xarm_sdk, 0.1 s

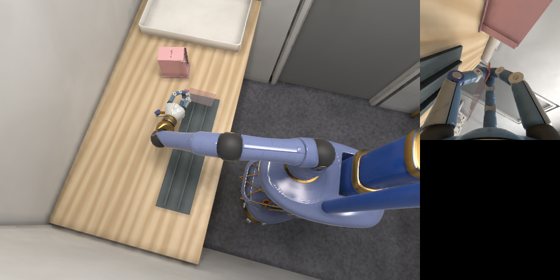R 624 -184 99, -10 -97 -24, -10 -23 97, 0, tips 0 -13 145, 5 1 145, -5 3 145. Base. Camera 370 314 1106, 9 -30 -95, -97 -24 -1
arm.set_servo_cartesian([624.3, -183.8, 98.6, 103.9, -4.0, -7.0])
arm.set_gripper_position(0)
arm.move_thumb(0.0, -12.7, 144.8)
arm.move_index(5.1, 0.8, 144.5)
arm.move_middle(-5.0, 3.3, 145.3)
base.move(0.0, 0.0, 0.0)

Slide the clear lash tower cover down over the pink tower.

arm.set_servo_cartesian([626.0, -194.7, 117.1, 105.6, -11.3, -7.8])
arm.set_gripper_position(15)
arm.move_thumb(0.0, -1.5, 138.7)
arm.move_index(-10.6, -6.0, 133.7)
arm.move_middle(11.2, -6.7, 133.1)
base.move(0.0, 0.1, 0.0)
